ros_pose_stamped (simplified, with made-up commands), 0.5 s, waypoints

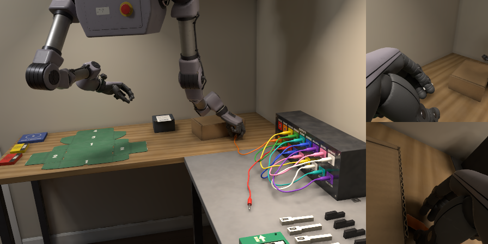R 428 -357 23, 9 -2 -100, 0 -100 2, 22, tips 15 28 124, 22 65 125, 5 65 125, -11 40 66, -27 37 60. L 258 131 253, 11 -66 -75, -97 8 -21, 22, tips 15 -28 124, 22 -65 125, 5 -66 125, -11 -40 66, -27 -38 59. Base. Camera -1179 -528 596, 92 26 -29, 25 -97 -6
right_pose: {position: {x: 0.4278, y: -0.3574, z: 0.0230}, orientation: {x: 0.999, y: 0.002, z: 0.043, w: 0.010}}
right_gripper: {position: 0.0220}
right_thumb: {thumb_x: 0.0152, thumb_y: 0.0280, thumb_z: 0.1242}
right_index: {index_x: 0.0221, index_y: 0.0651, index_z: 0.1250}
right_middle: {middle_x: 0.0050, middle_y: 0.0648, middle_z: 0.1252}
right_ring: {ring_x: -0.0113, ring_y: 0.0399, ring_z: 0.0658}
right_little: {little_x: -0.0270, little_y: 0.0373, little_z: 0.0598}
left_pose: {position: {x: 0.2585, y: 0.1309, z: 0.2527}, orientation: {x: 0.605, y: -0.712, z: 0.305, w: 0.184}}
left_gripper: {position: 0.0222}
left_thumb: {thumb_x: 0.0146, thumb_y: -0.0284, thumb_z: 0.1240}
left_index: {index_x: 0.0221, index_y: -0.0653, index_z: 0.1251}
left_middle: {middle_x: 0.0050, middle_y: -0.0658, middle_z: 0.1254}
left_ring: {ring_x: -0.0113, ring_y: -0.0400, ring_z: 0.0660}
left_little: {little_x: -0.0271, little_y: -0.0378, little_z: 0.0591}
base: {forward: 0.0000, left: 0.0000, turn_left: 0.000}

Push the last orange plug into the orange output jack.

right_pose: {position: {x: 0.4283, y: -0.3565, z: 0.0116}, orientation: {x: 0.999, y: 0.009, z: 0.042, w: 0.007}}
right_gripper: {position: 0.0166}
right_thumb: {thumb_x: 0.0154, thumb_y: 0.0318, thumb_z: 0.1240}
right_index: {index_x: 0.0221, index_y: 0.0621, index_z: 0.1250}
right_middle: {middle_x: 0.0050, middle_y: 0.0613, middle_z: 0.1247}
right_ring: {ring_x: -0.0115, ring_y: 0.0399, ring_z: 0.0659}
right_little: {little_x: -0.0275, little_y: 0.0372, little_z: 0.0599}
left_pose: {position: {x: 0.2582, y: 0.1310, z: 0.2527}, orientation: {x: 0.605, y: -0.713, z: 0.304, w: 0.184}}
left_gripper: {position: 0.0233}
left_thumb: {thumb_x: 0.0144, thumb_y: -0.0285, thumb_z: 0.1247}
left_index: {index_x: 0.0220, index_y: -0.0653, index_z: 0.1251}
left_middle: {middle_x: 0.0050, middle_y: -0.0665, middle_z: 0.1245}
left_ring: {ring_x: -0.0113, ring_y: -0.0400, ring_z: 0.0661}
left_little: {little_x: -0.0272, little_y: -0.0381, little_z: 0.0586}
base: {forward: -0.0001, left: 0.0000, turn_left: 0.000}
